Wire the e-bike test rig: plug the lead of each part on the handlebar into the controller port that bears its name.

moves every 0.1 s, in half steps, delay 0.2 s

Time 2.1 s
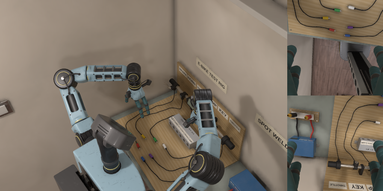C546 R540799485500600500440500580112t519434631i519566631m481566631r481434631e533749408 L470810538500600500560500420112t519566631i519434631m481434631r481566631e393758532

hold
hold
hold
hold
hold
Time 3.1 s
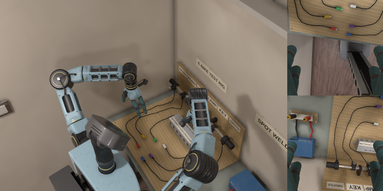C546 R539799485500600500440500580112t519434631i519566631m481566631r481434631e533749409 L470811539500600500560500420112t519566631i519434631m481434631r481566631e393757533

L502502490494496494500
L510508484484490486500e489508500
L522514476473482475500e480514501
L535516468461470462500e470526502
L549510458448460451500e460540505
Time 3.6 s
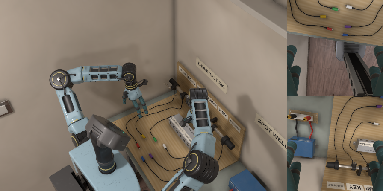C546 R539799485500600500440500580112t519434631i519566631m481566631r481434631e533749409 L472812537507599492564489424112t519566631i519434631m481434631r481566631e391759533

L565498456434450442500e456550505
L579482458419440436500e454562509
L592464470406428432500e457576512
L600448489392418433500e460588515
L599442515379408439500e470596517
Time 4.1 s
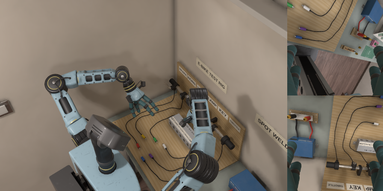C546 R539798485500600500440500580112t519434631i519566631m481566631r481434631e533749409 L487811528554573459568433471112t519566631i519434631m481434631r481566631e382770534

L596450541367402450500e482606521
L588478562357400465500e497610525
L582524568350402484500
L573582556347408506500
L564644523350416533500e554596534
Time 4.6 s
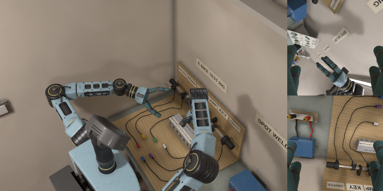C546 R539799485500600500440500580112t519434631i519566631m481566631r481434631e533749409 L508802537596510476526443578112t519566631i519434631m481434631r481566631e379791539

L547690481358424557500e571582534
L529706451369432574500e585560535
L510686448385432584500e598540535
L497642461399432585500e605528532
L486598467415432586500e613512528
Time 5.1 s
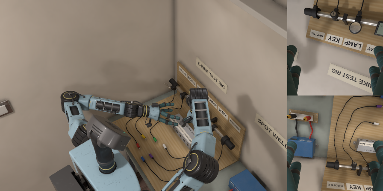C546 R539799485500600500440500580112t519434631i519566631m481566631r481434631e533749409 L518838537590543511471539587112t519566631i519434631m481434631r481566631e394807545

L473562463431438585500e611496523
L461532454444446584500e606484517
L451508446458456581500e600476511
L445490446469466574500e590472505
L446478450481476565500e574472501
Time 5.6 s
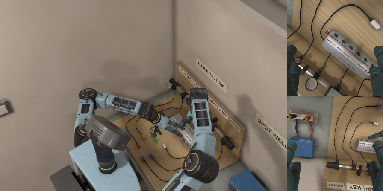C546 R539799485500600500440500580112t519434631i519566631m481566631r481434631e533749409 L511854529541591506415536539112t519566631i519434631m481434631r481566631e416807550

L451472459489482553500e560474498
L460472469493488542500e553476496
L473476480495492530500
L484484490498496518500
hold
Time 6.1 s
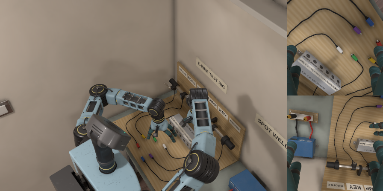C546 R539799485500600500440500580112t519434631i519566631m481566631r481434631e533749409 L500850520503600500403503524112t519566631i519434631m481434631r481566631e428801550

hold
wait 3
L499498496
hold
hold
hold
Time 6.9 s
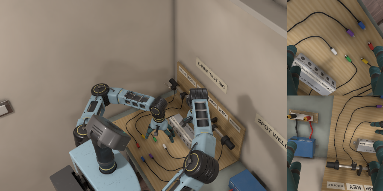C546 R539799485500600500440500580112t519434631i519566631m481566631r481434631e533749409 L499849520500600500403500524112t519566631i519434631m481434631r481566631e429801549

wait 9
L504520506500488500500t500495500i500505500m500505500r500495500
L509544516500476500500t500488500i500512500m500512500r500488500
L516568527500462500500t500488500i500512500m500512500r500488500
L516578531501454498500t500489500i500511500m500511500r500489500
L518582532501446498500t500489500i500511500m500511500r500489500
L516586531501442498500t500489495i500511497m500511497r500489497
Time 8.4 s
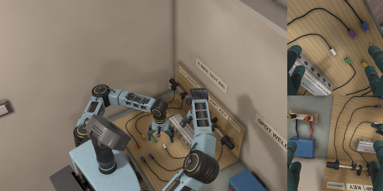C546 R539799485500600500440500580112t519434631i519566631m481566631r481434631e533749409 L501856523499600499400500509093t519554631i519445631m481445631r481555631e429804549

L515586529503442499500t500489489i500511492m500511492r500489492
L514588526503446499500t500483482i500514485m500514485r500486485e509530493
L513588524503456499500t500486485i500515483m500515483r500485483e514532490
L511588521501470498500t500489489i500513486m500513486r500487486e514530490
L508578513501484498500t500492494i500509490m500509490r500491490
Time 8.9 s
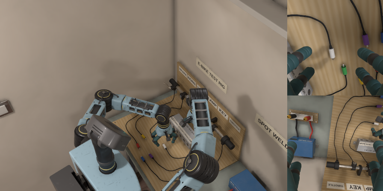C546 R539799485500600500440500580112t519434631i519566631m481566631r481434631e533749409 L505875530500600500405500469053t519533618i519463622m481463622r481537622e431811547

L504564508t500495498i500509495m500509495r500491495
L501538503t500497499i500502498m500502498r500497498
L498518499t500497500i500503499m500503499r500497499
Lt500498499i500502499m500502499r500498499
Lt500496497i500508496m500508496r500493496
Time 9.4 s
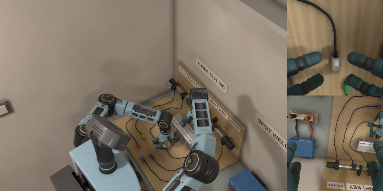C546 R539799485500600500440500580112t519434631i519566631m481566631r481434631e533749409 L506889533500600500409500459030t519522610i519476610m481476610r481524610e433816546

Lt500498498i500504498m500504498r500496498
L501502498500498500500t500500501i500501500m500501500r500499500
L501516498
L499532496
L499540496i500499501m500499501r500501501
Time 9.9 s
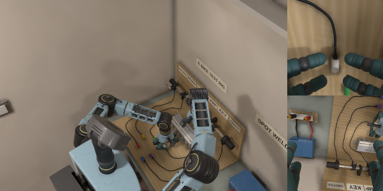C546 R539799485500600500440500580112t519434631i519566631m481566631r481434631e533749409 L506890533500600500409500459023t519520608i519481608m481481608r481519608e433816546

L499540496
L499532497
L497524497
L498514499
hold
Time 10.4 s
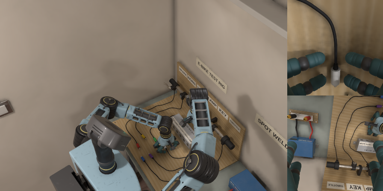C546 R539799485500600500440500580112t519434631i519566631m481566631r481434631e533749409 L506898532500600500409500458024t519520609i519480609m481480609r481520609e434820544

hold
Lt500501500
hold
Lt500495500i500505500m500505500r500495500
Lt500495500
Lt500495500i500505500m500505500
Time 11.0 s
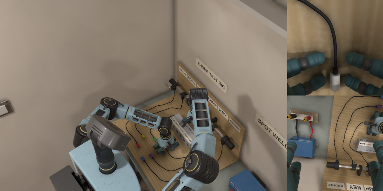C546 R539799485500600500440500580112t519434631i519566631m481566631r481434631e533749409 L506899532500600500409500458023t519520609i519480609m481481609r481520609e434820544

Lt500495500i500505500m500505500r500495500
Lt500495500i500505500m500505500r500495500
Lt500495500i500505500m500505500
Lt500495500i500505500m500499500r500501500
Lt500495500i500505500
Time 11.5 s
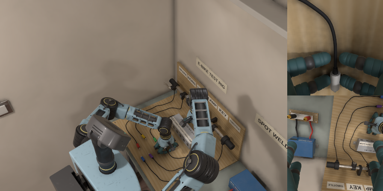C546 R539799485500600500440500580112t519434631i519566631m481566631r481434631e533749409 L506899532500600500409500458007t519511609i519488609m481487609r481514609e434820544

L499502497t500495500i500505500r500501500
Lt500495500i500505500
Lt500495500i500505500
Lt500497497i500505496m500506497r500495497
Lt500491491i500515487m500516489r500484489
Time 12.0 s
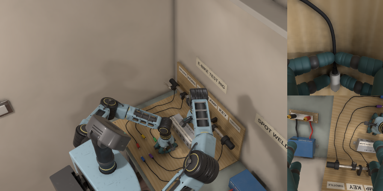C546 R539799485500600500440500580112t519434631i519566631m481566631r481434631e533749409 L506899532501600500409501458000t519506610i519492610m481485609r481515609e434820544

Lt500486485i500522477m500522480r500478480
L499496497502504501500t500485484i500523475m500522478r500478478
L501478496500518500500t500485485i500522476m500521479r500479479
L504458495500538500500t500485486i500521477
L509444493500560500500
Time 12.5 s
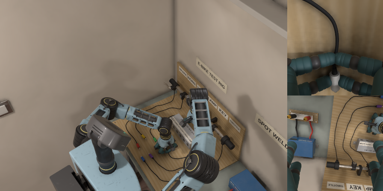C546 R539799485500600500440500580112t519434631i519566631m481566631r481434631e533749409 L506898532500600500408500461000t519505608i519495608m481489607r481511607e434820544

L512444490500578500500e515470505
L519452488500590500500
L524460487500594500500
L529468485502594501500
L535474485502594501500
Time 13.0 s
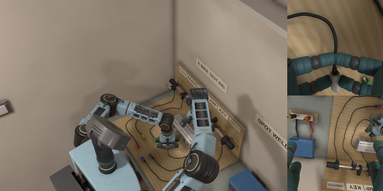C546 R539799485500600500440500580112t519434631i519566631m481566631r481434631e533749409 L509888530501600500401501516000t519505608i519495608m481489607r481511607e436815545

L539486486502594501500
L545498489500594500500
L547518494500588500500e551502478
L547536500500578500500
L537548503500554500500
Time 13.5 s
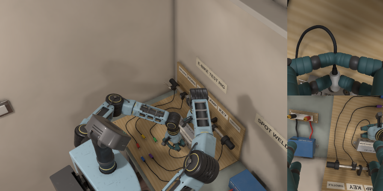C546 R539799485500600500440500580112t519434631i519566631m481566631r481434631e533749409 L518886528500600500434500575000t519505608i519495608m481489607r481511607e445814542

L526550505
L512536502
L504518501
hold
hold
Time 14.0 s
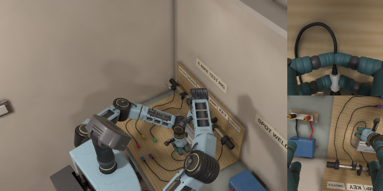C546 R539799485500600500440500580112t519434631i519566631m481566631r481434631e533749409 L524895529500600500454500589000t519505608i519495608m481489607r481511607e451817538

hold
L506500502501502498500
L512498507500504500500
L518498509500506500500
L517498511
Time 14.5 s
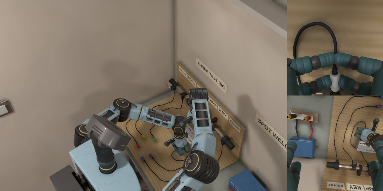C546 R539799485500600500440500580112t519434631i519566631m481566631r481434631e533749409 L525895530500600500454500589000t519505608i519495608m481489607r481511607e452817538

L516498508
L516498508
L520498509
L521498512
L518498509
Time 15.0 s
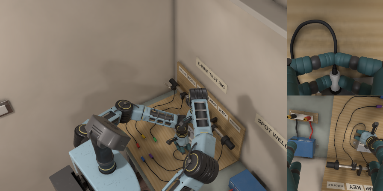C546 R538798485500600500440500580112t519434631i519566631m481566631r481434631e533749409 L528895531500600500456500590000t519505608i519495608m481489607r481511607e455817535

hold
hold
hold
L504498501
L496498499
